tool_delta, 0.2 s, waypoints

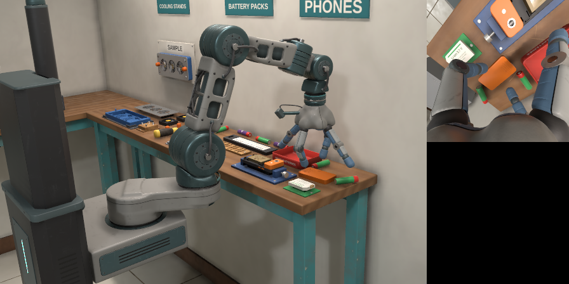R 263 485 1331, 0 100 2, 75 -1 66, 62, tips 0 -41 157, 119 0 142, 0 40 157, -120 0 142. Camera 1347, -2 30 95, 100 5 0

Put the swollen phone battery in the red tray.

R540485476500500500501t500499500i504500497m500500500r497500498
